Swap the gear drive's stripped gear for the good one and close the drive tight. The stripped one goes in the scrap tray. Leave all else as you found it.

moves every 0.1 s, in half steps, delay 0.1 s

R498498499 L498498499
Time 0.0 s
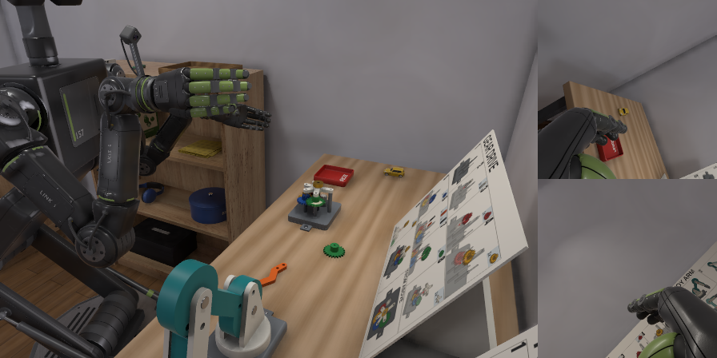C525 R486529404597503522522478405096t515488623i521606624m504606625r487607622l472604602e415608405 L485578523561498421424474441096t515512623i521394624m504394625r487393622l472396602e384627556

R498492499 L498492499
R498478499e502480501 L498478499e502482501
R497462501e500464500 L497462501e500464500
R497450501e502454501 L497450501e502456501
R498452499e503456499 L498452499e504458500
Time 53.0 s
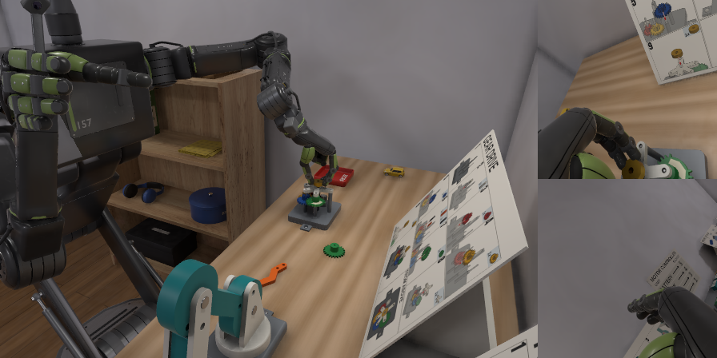C525 R460517341596503473475478406096t515488623i521606624m504606625r487607622l472604602e398595375 L527599455499600500405500469015t513468623i525439625m506438624r490457556l478458551e500531521

L502496496501406498500
L501496498502406501500e506510420
L501498498502406501500e500490424
L503498499500410500500t508472488i496514495e495474424
L501496498500420500500e493480437
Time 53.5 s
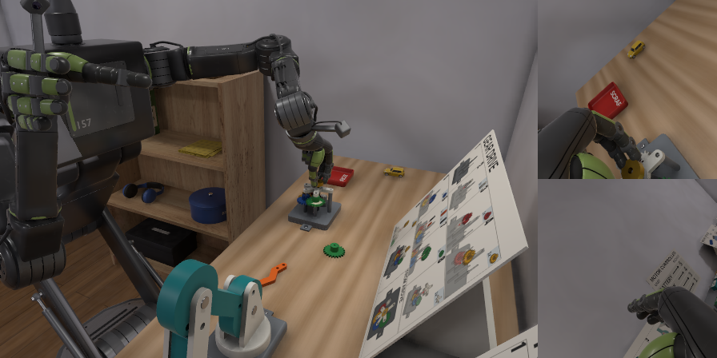C525 R460517341596503473475478406096t515488623i521606624m504606625r487607622l472604602e398595375 L528599454500600500461500408015t512468623i525438625m506438624r490457556l478458551e501530501

L503496499500434500500e494490454
L503498499500452500500t508472488i497516494e494494466
L503498499500466500500e494488472
L503498499500480500500t508471487i496517493m499513494
L503498499500490500500
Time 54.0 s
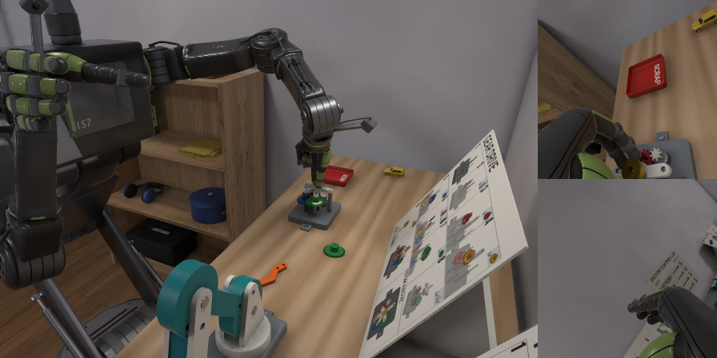C525 R460517341596503473475478406096t515488623i521606624m504606625r487607622l472604602e398595375 L528599454500600501502501400015t514467623i524437625m506437625r490457556l478458551e499527493

hold
Lt506470486i497520492m501514494
Lt506467484i497522491m501515493
L502492501t505472487i498518493m501513494
L502486501t505475490i498516494m501511496
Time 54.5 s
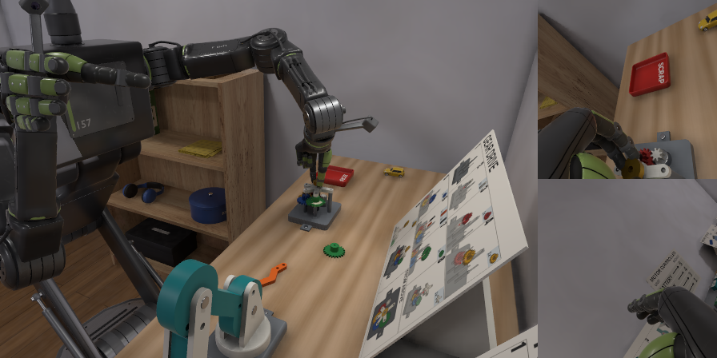C525 R460517341596503473475478406096t515488623i521606624m504606625r487607622l472604602e398595375 L528599454500600501503501400015t516467623i523436625m505438624r490457556l478458551e499527492

L502480501t504478492i498515495m501509497
L502480501t503480493i497514495m501508497
L500484500t503481493i497513495
Lt502482494i497514495m500506498
L495494502t501482494
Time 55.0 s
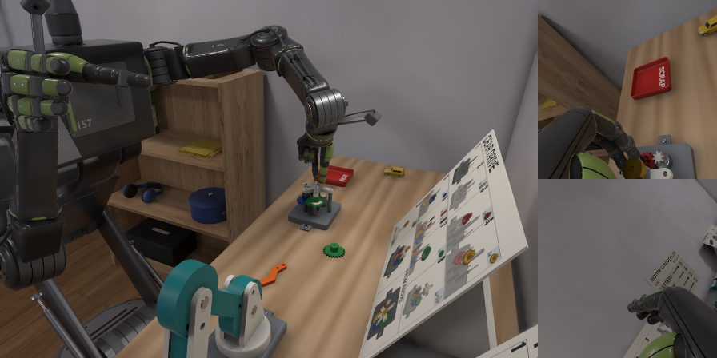C525 R460517341596503473475478406096t515488623i521606624m504606625r487607622l472604602e398595375 L528596454500600501503501400016t517468623i524436625m506438624r490457556l478458551e499525493

Lt500483494i497514495m500505498
Lm501505498
Lt501484494
Li497513496
L493490492500502500500t501484495
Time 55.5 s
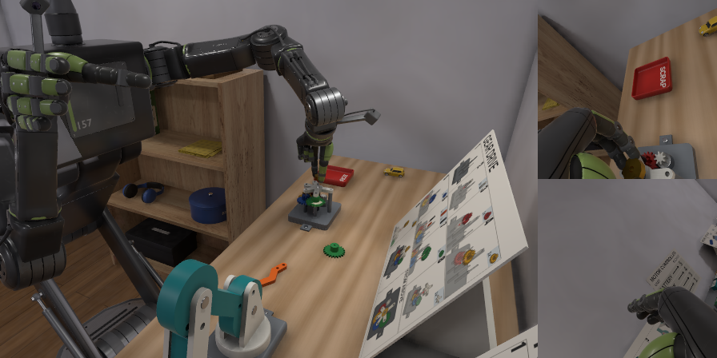C525 R460517341596503473475478406096t515488623i521606624m504606625r487607622l472604602e398595375 L528595454500600501503501400016t516468623i524436625m506438625r490457556l478458551e499525493

L484478479500506500500
L468476455500512500500e486474460
L455486433500518500500e480474441
L450494420501522498500e478490431
L447498418502524501500e476500430
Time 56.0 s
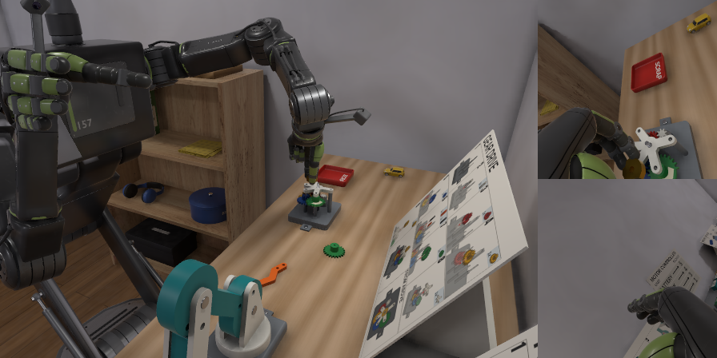C525 R460517341596503473475478406096t515488623i521606624m504606625r487607622l472604602e398595375 L519592440500600501490501400016t516468624i524436625m506438625r490457556l478458551e495521482

L448508421502526501500t500484495m501504499
L450522424500526500500
L462546441500526500500
L476572463500526500500
L489584486500522500500
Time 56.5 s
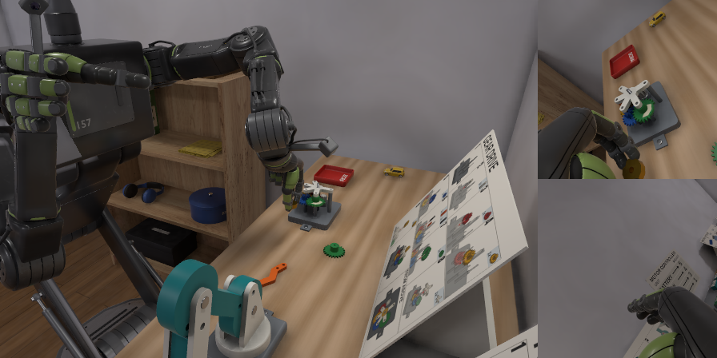C525 R460517341596503473475478406096t515488623i521606624m504606625r487607622l472604602e398595375 L508602423500600503467503406017t515468624i524436625m506437625r490457556l478458551e489527467

L495580497500516500500
L499562502498510499500
L499542502498506499500
L499528502
L499522502
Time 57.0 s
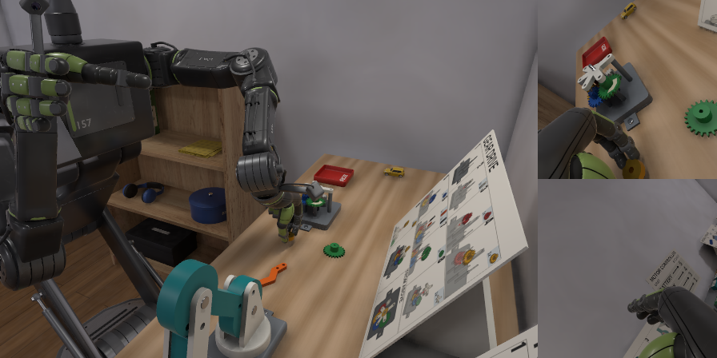C525 R460517341596503473475478406096t515488623i521606624m504606625r487607622l472604602e398595375 L508618422500600502458502409017t515468624i524437625m506437625r490457556l478458551e489537465

L499514502
L499506502
hold
L498500504
hold
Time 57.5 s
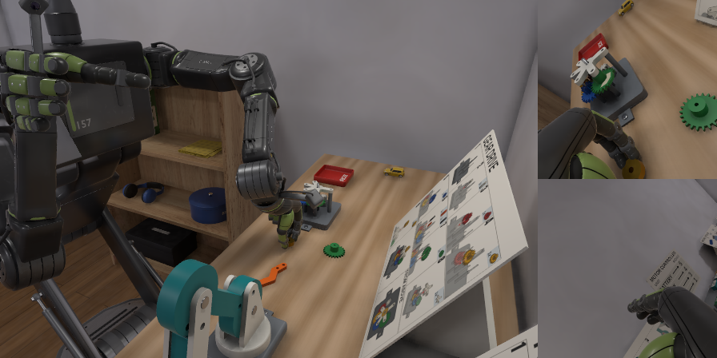C525 R460517341596503473475478406096t515488623i521606624m504606625r487607622l472604602e398595375 L508620422501600502458502409017t515468624i524437625m506437625r490457556l478458551e489538464

hold
Lt501488496i498508497m500503498
Lt500497499i499502499m500501499
Lt500501500i500499500m500499500
Lt500503500i500497500m500497500
Lt500505500i500495500m500494500
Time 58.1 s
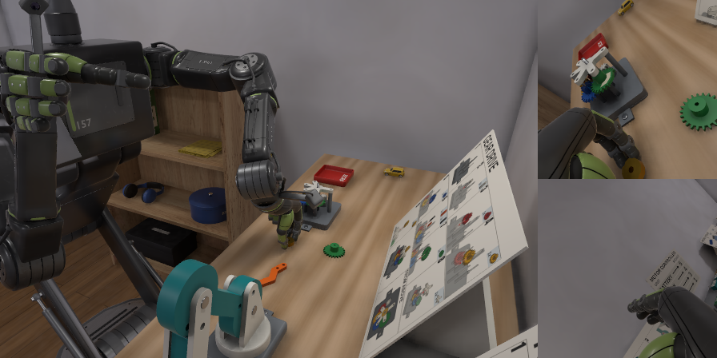C525 R460517341596503473475478406096t515488623i521606624m504606625r487607622l472604602e398595375 L508620422500600502458502409021t515470624i524434625m506436625r490457556l478458551e489538464

Lt500513500i500488500m500486500r500501502l500501501
Li500491500m500489501r500502506l500502505
Lt500511501m500495501r500501504l500501504
Lt501507501r500503504l501501506
Lm500501500r500502504
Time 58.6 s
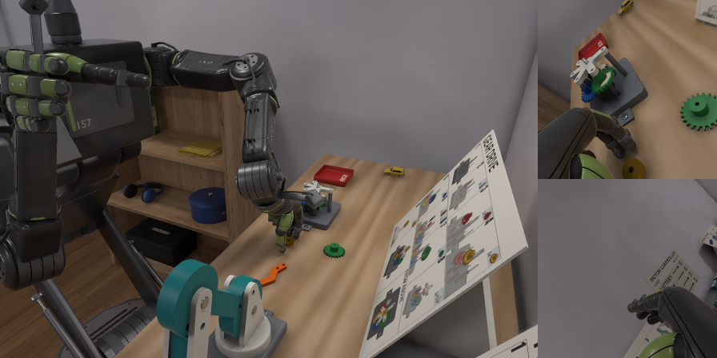C525 R460517341596503473475478406096t515488623i521606624m504606625r487607622l472604602e398595375 L508620422500600502458502409046t515484624i524424625m506424626r490459561l478460556e489538465

L499498502l501501504
Lt500501500
L499492502t500499500r500499502
L499472502500502500500
L499448502500504500500t500497500
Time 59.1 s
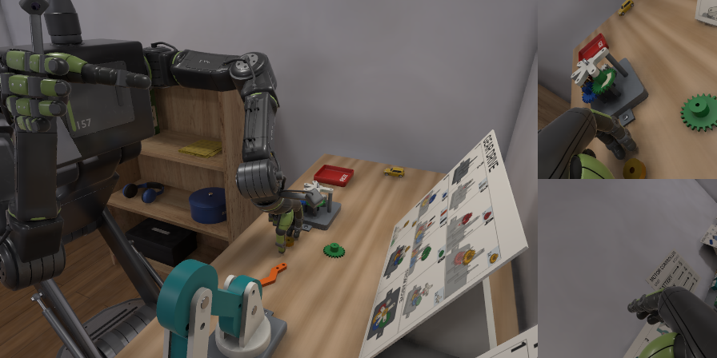C525 R460517341596503473475478406096t515488623i521606624m504606625r487607622l472604602e398595375 L508618422500600502458502409047t515485625i524424625m506424626r490460565l479461560e489537465

L499424502500508500500t500497500
L499410506500512500500e505438522
L507406517499516502500e507432535
L517418533499518502500e512440548
L531442555499520502500
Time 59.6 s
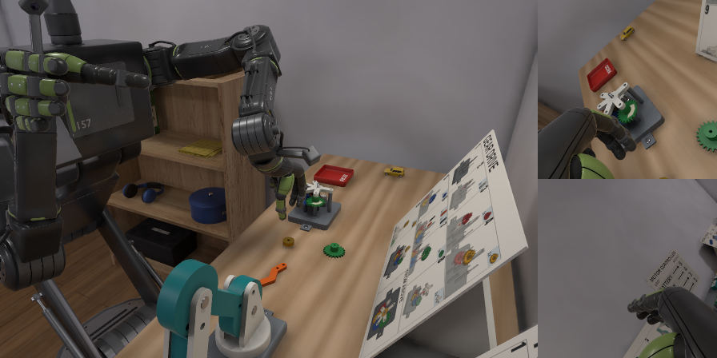C525 R460517341596503474475478406096t515488623i521606624m504606625r487607622l472604602e398595375 L510596425500600501447501415044t515483625i524424625m506424626r490460566l479461560e491521474

L543466575500522500500
L548486584498522499500
L547496586497520501500e517484591
L546500583499518502500
L542502574500514500500i500501500
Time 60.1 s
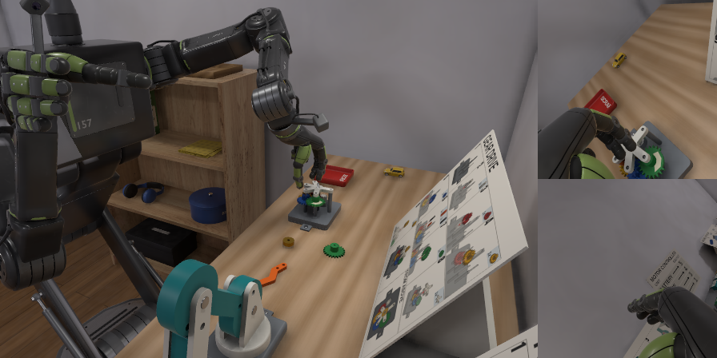C525 R460517341596503474475478406096t515488623i521606624m504606625r487607622l472604602e398595375 L522592446499600500431500427044t515483625i524424625m506424626r490460566l479461560e497515498

L528512552500510500500
L514520529500506500500
L505514512
L500506504
L497500501
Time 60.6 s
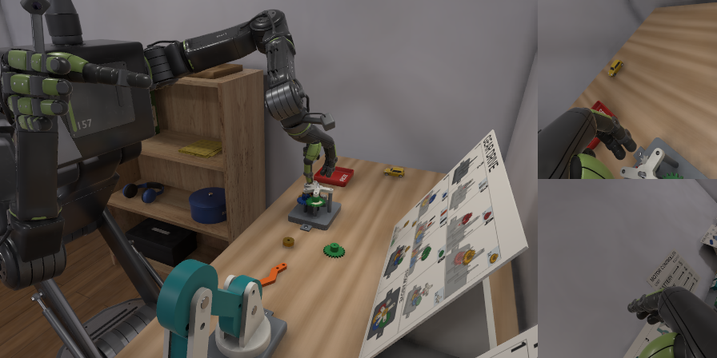C525 R460517341596503473475478406096t515488623i521606624m504606625r487607622l472604602e398595375 L527596454499600500428499431043t515483625i524425625m506424626r490460566l479461560e498517506

hold
hold
L498500499
L498512499501502498500
L499526497
L499530497
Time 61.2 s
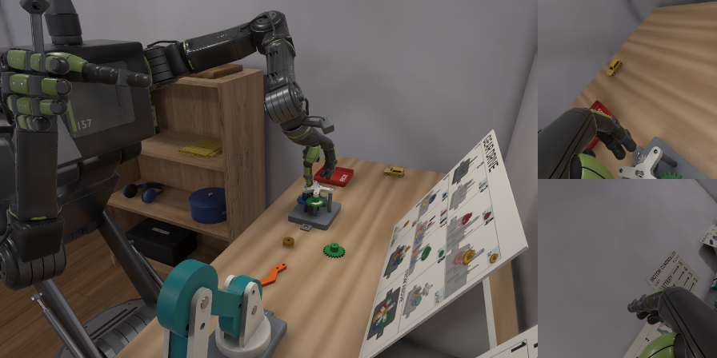C525 R460517341596503473475478406096t515488623i521606624m504606625r487607622l472604602e398595375 L527599454500600500427500431043t515483625i524425625m506424626r490460566l479461560e499519505

L498526499
L497514501e504520500
Le504518504
hold
L499498502
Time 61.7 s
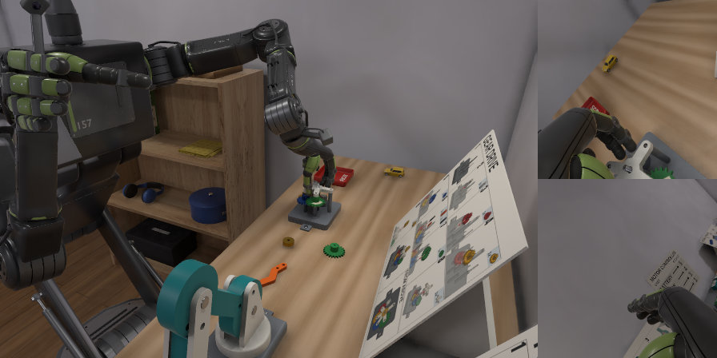C525 R460517341596503474475478406096t515488623i521606624m504606625r487607622l472604602e398595375 L527603453500600500427500431043t515483625i524425625m506424626r490460566l479461560e500522505

hold
hold
Lt500494500i500506500m500506500
Lt500488500i500512500m500513500
Lt500488500i500512500m500512500
Lt500499499i499500500m500500499
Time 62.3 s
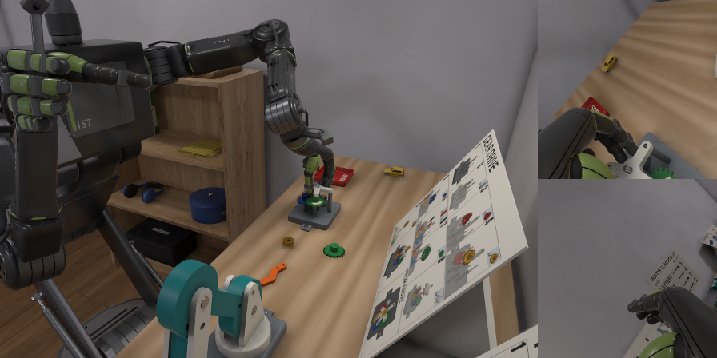C525 R460517341596503473475478406096t515488623i521606624m504606625r487607622l472604602e398595375 L527603454500600500427500431031t515477625i524432626m506432627r490460566l479461560e500523505

Lt501494498i499499499m500500498r500500499l500500498
Lt502490497i499501498m500502497r500500497
Lt501491498i500503499m500504498l501500497
L497492501t501491498i500506499m500506498r500500497
L497484501r500500497l501499497
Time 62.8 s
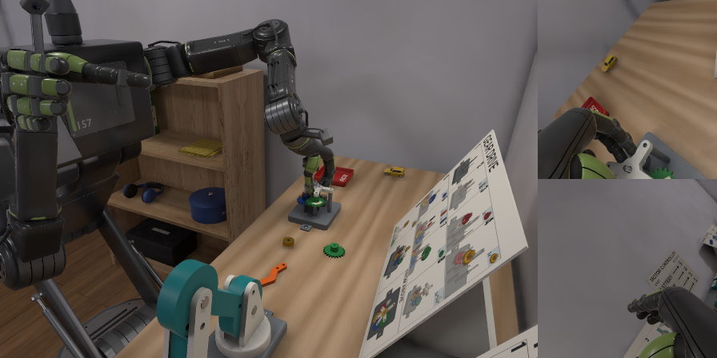C525 R460517341596503473475478406096t515488623i521606624m504606625r487607622l472604602e398595375 L527603454500600500427500431030t515475624i524431625m507431625r490460563l479461557e500522505

L497474501r500500497
L497468501m499505499r500500497l500500498
L497468501r500499497l500500498
L498474499
L498484499
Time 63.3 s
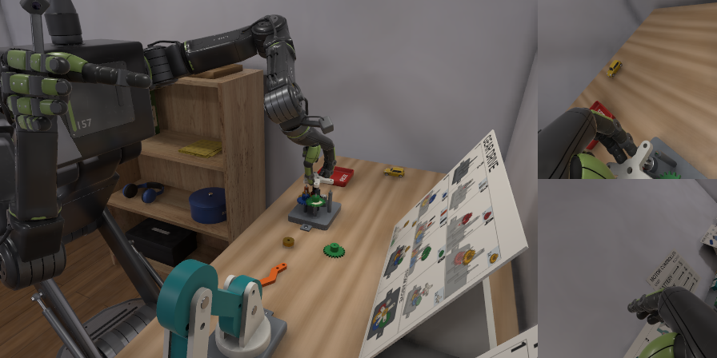C525 R460517341596503473475478406096t515488623i521606624m504606625r487607622l472604602e398595375 L527596453500600500427500431030t515476624i524431625m506431625r491459558l479460553e499519507

Lr499499498l500499499
L499496502
hold
Lr500499499l500499499
hold
L496496498
L486486482
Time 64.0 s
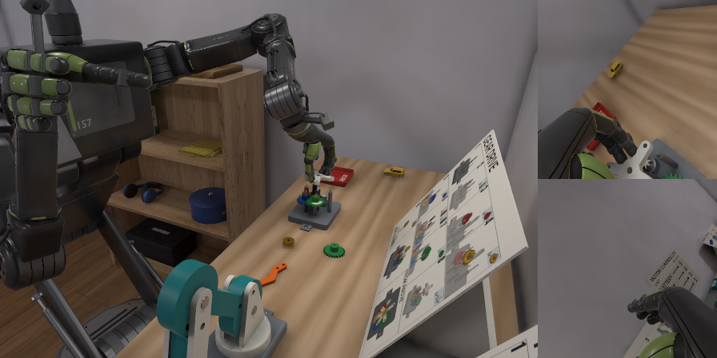C525 R460517341596503473475478406096t515488623i521606624m504606625r487607622l472604602e398595375 L527595453500600500427500431030t515476624i524431625m506431625r490458556l478458551e499519507

L476476459
L462482432
L450494415501500498500e489498414
L444500405e483502403
L446508406e480512405
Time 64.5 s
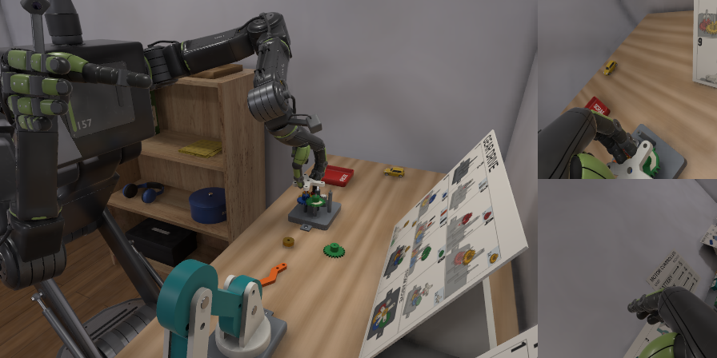C525 R460517341596503473475478406096t515488623i521606624m504606625r487607622l472604602e398595375 L517592435501600501427501431030t515476624i524431625m506431625r490458556l478458551e496518489

L454536422498500499500e482530415
L465564440e485548430
L480580468e491552451
L492582489
L499564502498500499500
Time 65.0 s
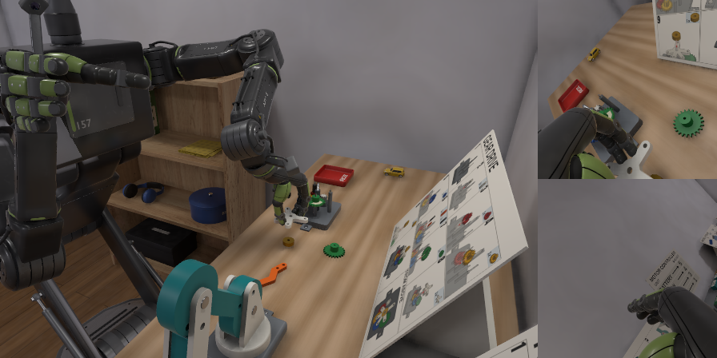C525 R460517341596503473475478406096t515488623i521606624m504606625r487607622l472604602e398595375 L509609421501600500427501431030t515476624i524432625m506431625r490458556l478458551e493529473

L500544504
L499528502
L499522502
L499514502
hold
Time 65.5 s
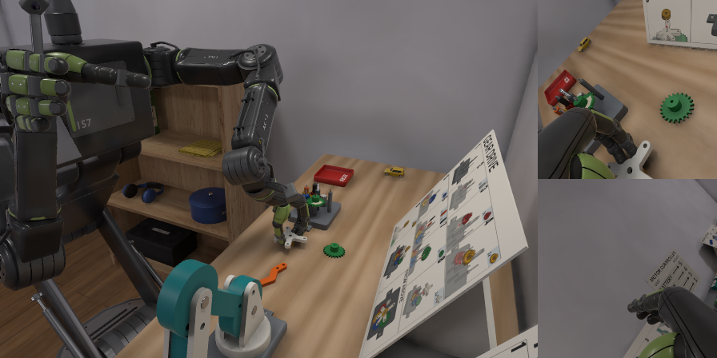C525 R460517341596503473475478406096t515488623i521606624m504606625r487607622l472604602e398595375 L509618422501600500427501431030t515476624i524431625m506431625r490458556l478458551e493535472

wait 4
L501498503
hold
hold
hold
Lt500495499i500502499m500502499
Lt499500500i500501500m500501500
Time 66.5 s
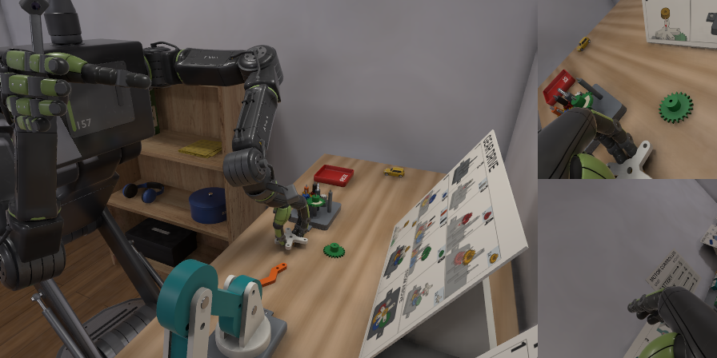C525 R460517341596503473475478406096t515488623i521606624m504606625r487607622l472604602e398595375 L509618422502600500427501431030t515476624i524431625m506431625r490458556l478458551e493535472

Lt500502500i500498500m500498500
Lt500504500i500496500m500496500
Li500496500m500496500
hold
hold
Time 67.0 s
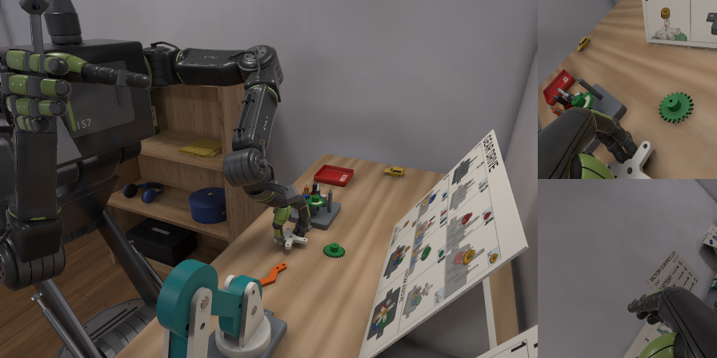C525 R460517341596503473475478406096t515488623i521606624m504606625r487607622l472604602e398595375 L509618422502600500427501431039t515480624i524427625m506427625r490458556l478458551e493535472

Li500499500m500499500r500502503l500501503
Li500498500m500499500r500502506
Lm500499500r500501505l501503504
L498490504m500499500r500500503l501501504
L498480504r500500502l501501504
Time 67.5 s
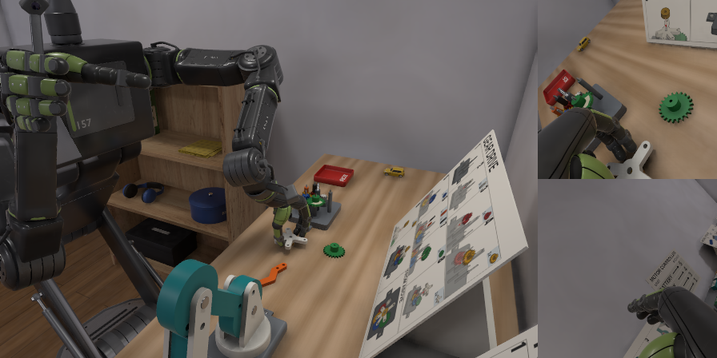C525 R460517341596503473475478406096t515488623i521606624m504606625r487607622l472604602e398595375 L509617422501600500427501431041t515481624i524425625m506426625r490460562l479461556e493535472

L499476502r500500502l500499503
L500476500r500500502l500500502
L499482502r500500502
Lr500500502
hold
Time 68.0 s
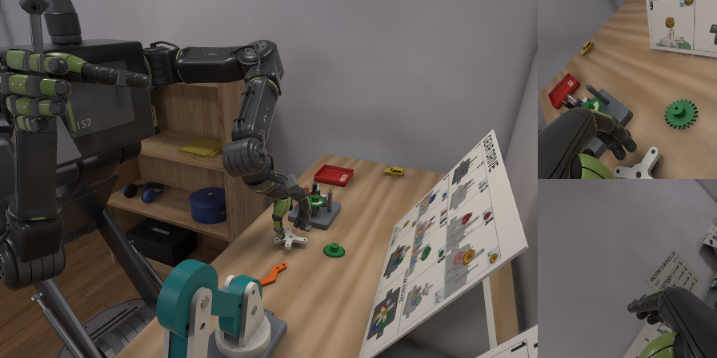C525 R460517341596503473475478406096t515488623i521606624m504606625r487607622l472604602e398595375 L509613422502600500427501431041t515481624i524425625m506425625r490460565l479461559e493532473

Lr500500501
hold
L499484502501504498500t500496500i500504500m500505500
L499458502501512498500e500468509
L500434504500520500500t500496500i500504500m500504500e503452521
L503420513501528503500t500495500m500502500e506442538
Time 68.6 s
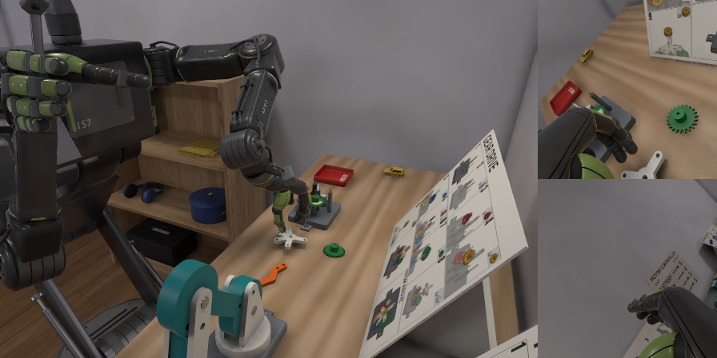C525 R460517341596503473475478406096t515488623i521606624m504606625r487607622l472604602e398595375 L509605422502600500422502438033t515477624i524429625m506430625r490460566l479461559e493526476

L512424526501534503500t501483496i499508498m500508497r500500498l500500498
L524442541500536500500t500495499i499503500m500503499r500499500l501500500
L533464554500536500500t500505501i500499501m500498501r500500501l500500501
L540482564501536503500
L541494570501536503500e509490598
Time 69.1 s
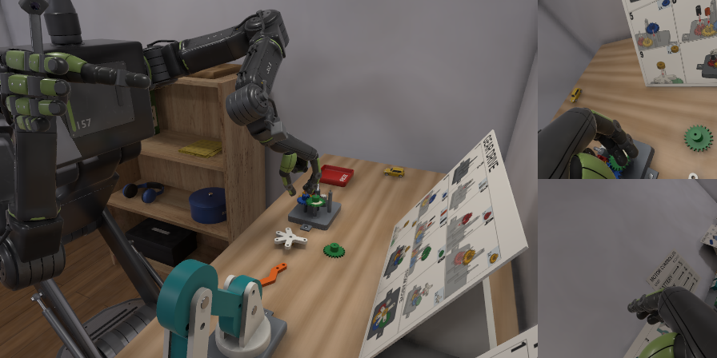C525 R460517341596503474475478406096t515488623i521606624m504606625r487607622l472604602e398595375 L517592433501600500406501467028t515474624i524431626m506431625r490460566l478461559e497516496

L542498572500536500500e503494602
L538506563500530500500
L523520543500520500500
L512524521500512500500
L505514509
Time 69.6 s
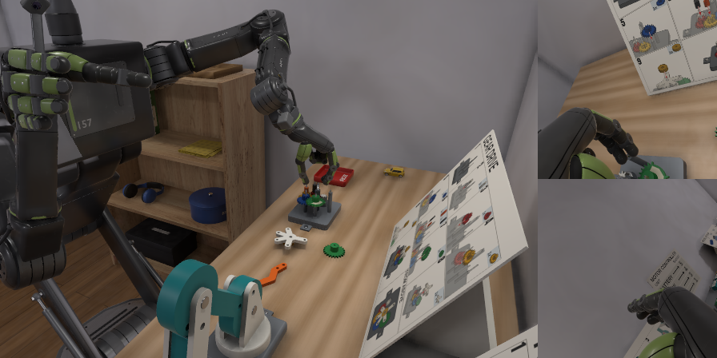C525 R460517341596503474475478406096t515488623i521606624m504606625r487607622l472604602e398595375 L525596447500600500401500490030t515476624i524431626m506431625r490460566l478461560e498518516

hold
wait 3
L498498499
hold
hold
L496498498
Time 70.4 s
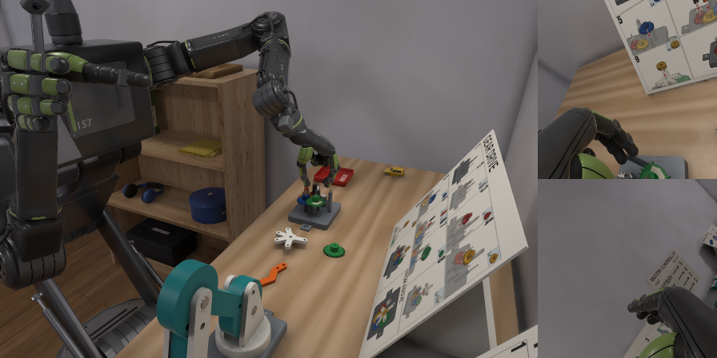C525 R460517341596503473475478406096t515488623i521606624m504606625r487607622l472604602e398595375 L526596447500600500400500490030t515476624i524431626m506431625r490460566l478461560e498518516

hold
hold
hold
L497518501e505518498
L496538500e510538498
L497542501
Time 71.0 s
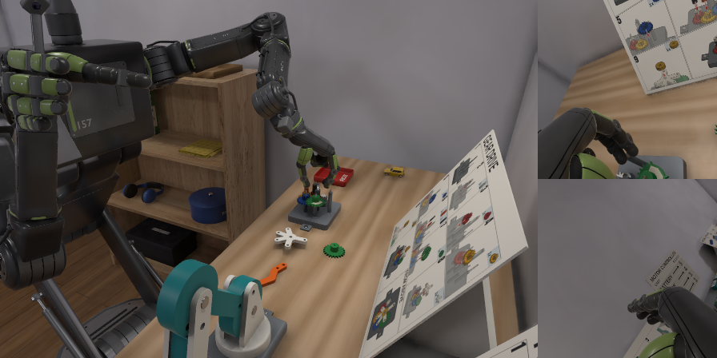C525 R460517341596503473475478406096t515488623i521606624m504606625r487607622l472604602e398595375 L525599447500600500400500490030t515476624i524431626m506431625r490460566l478461560e499522515

L500532500
L498518499
hold
hold
hold
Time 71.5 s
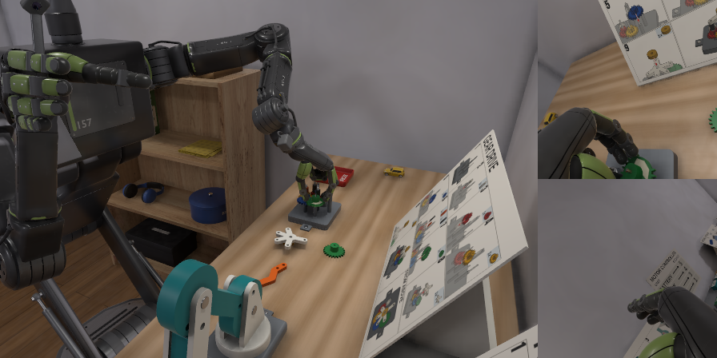C525 R460517341596503473475478406096t515488623i521606624m504606625r487607622l472604602e398595375 L525606446500600500400500490030t515476624i524431626m506431625r490460566l478461560e500525514

L499498502
hold
L498498504
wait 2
Lt500495500i500506500m500505500
hold
Lt500495500i500506500m500505500
Lt500496500i500506500m500505500
Lt499496500i500506500m500505500
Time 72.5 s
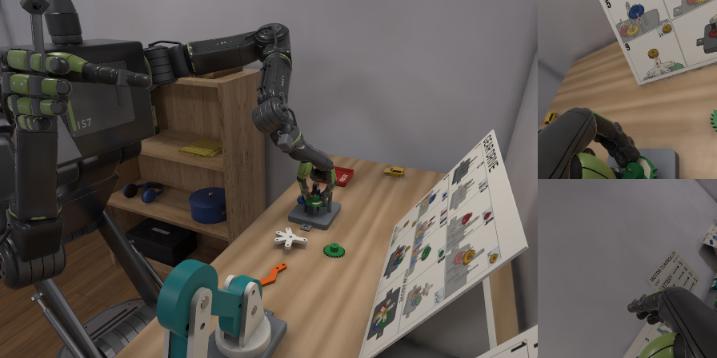C525 R460517341596503473475478406096t515488623i521606624m504606625r487607622l472604602e398595375 L525606447500600500401500490019t516471624i524437626m507436625r490460566l478461560e500525515

Lt499496500i500507500m500506500
Lt500496500i500502499m500506500
Lt500499500i500503499m500501500
L497498501t501494498i499505498m499502498r500500499l501500499
Lt501489497i498508498m499504497r500500497l501500497
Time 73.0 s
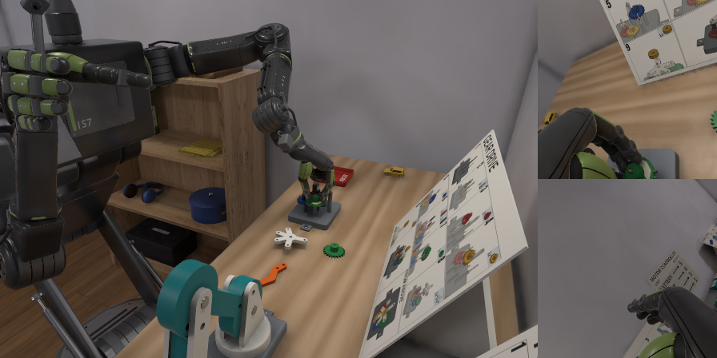C525 R460517341596503473475478406096t515488623i521606624m504606625r487607622l472604602e398595375 L525606447500600500401500490012t515468625i524441626m507441626r490460566l478461560e500525515

L497496501t501489497
L497490501m500505498r500500497l501500497
L497482501r500500497l501500497
L497470501i499508497r500500497
L497462501t500489496r500500497l500500498
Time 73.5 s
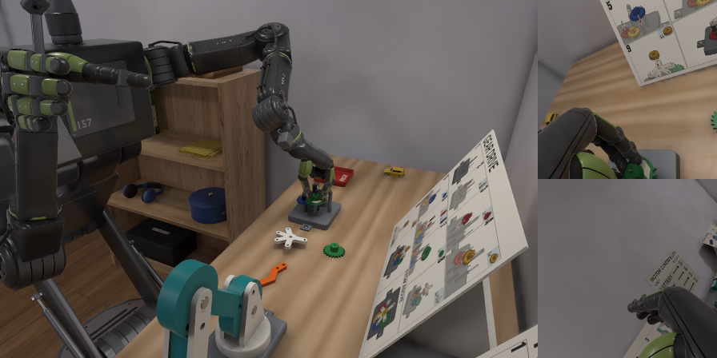C525 R460517341596503473475478406096t515488623i521606624m504606625r487607622l472604602e398595375 L525603447500600500401500490009t515467624i524442626m506442625r490460561l479461555e500524516

L497464501r500500497l500500498
L497470501
L498480499t501489497i498506498r500499498l500499498
L498490499
hold
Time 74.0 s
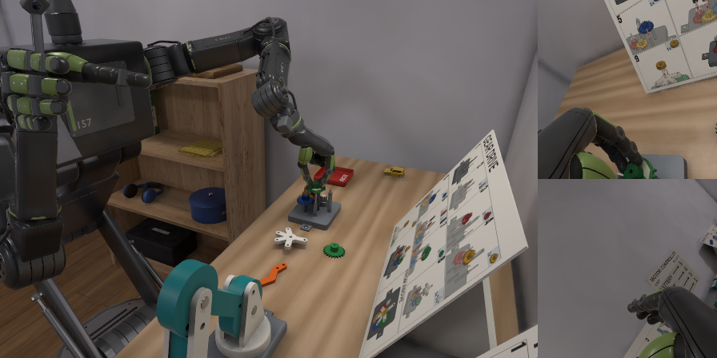C525 R460517341596503473475478406096t515488623i521606624m504606625r487607622l472604602e398595375 L525596447500600500401500490009t514467624i524443626m506442625r491460558l479460552e499521517

Lt501490497r499499499l500499499
hold
hold
Lr500498499l500499500
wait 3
L505482518
L511468541499496497500e489486539
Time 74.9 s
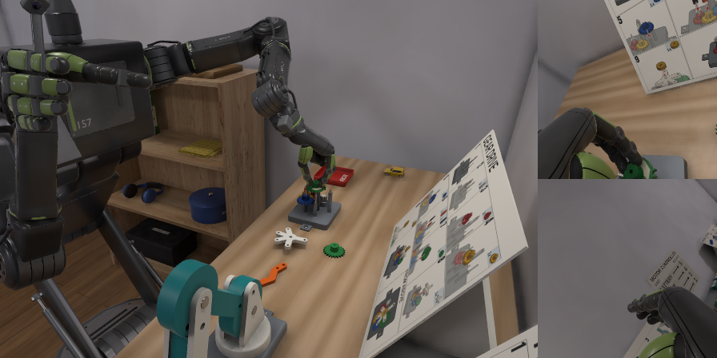C525 R460517341596503473475478406096t515488623i521606624m504606625r487607622l472604602e398595375 L526595448500600500400500490009t515467624i524443626m506442625r490457556l478458551e499521519

L518472571496488494500e484492564
L524488592495484488500e480508581
L527494598492482480500e477532587
L526494596492478476500e474540583
L526494596495476475500
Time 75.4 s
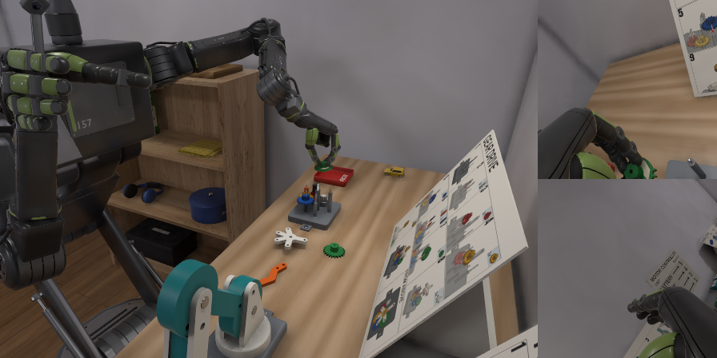C525 R460517341596503474475478406096t515488623i521606624m504606625r487607622l472604602e398595375 L533591471514599495404512475009t515467624i524443626m506442625r490457556l478458551e493525540

L528494596495474479500
L528498596498474495500e465538565
L532502598502474510500t502488497i498507498m500505498e468526551
L534510597503476521500t501489497
L533520587501478525500m500504498
